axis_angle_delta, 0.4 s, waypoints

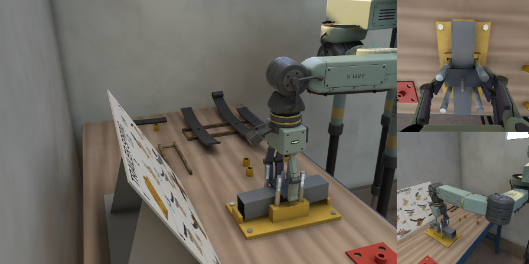R 608 341 76, -2 1 -100, -2 -100 -1, 74. Base. Camera 995 984 515, -27 -88 -39, -95 30 -3

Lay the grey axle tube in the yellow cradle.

position: 0.0 0.0 0.3; gripper: 6.3
